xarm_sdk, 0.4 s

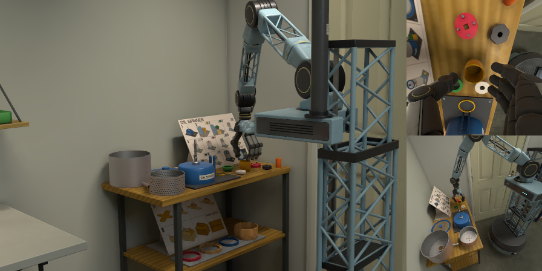R 669 -337 83, 1 -1 -100, -100 3 -1, 69, tips 0 -48 175, 30 44 178, 0 44 178, -30 45 178. Camera -914 1640 569, 68 -72 -15, -73 -68 -2
arm.set_servo_cartesian([668.8, -336.6, 83.5, -179.5, -0.3, -91.5])
arm.set_gripper_position(383)
arm.move_thumb(0.0, -47.5, 175.5)
arm.move_index(30.3, 44.5, 177.7)
arm.move_middle(0.0, 44.5, 177.7)
arm.move_ring(-30.3, 44.8, 177.7)

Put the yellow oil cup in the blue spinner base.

arm.set_servo_cartesian([668.7, -336.2, 53.5, -179.5, -0.3, -91.5])
arm.set_gripper_position(384)
arm.move_thumb(0.0, -47.7, 175.9)
arm.move_index(30.3, 44.9, 177.7)
arm.move_middle(0.0, 44.9, 177.7)
arm.move_ring(-30.3, 44.9, 177.5)
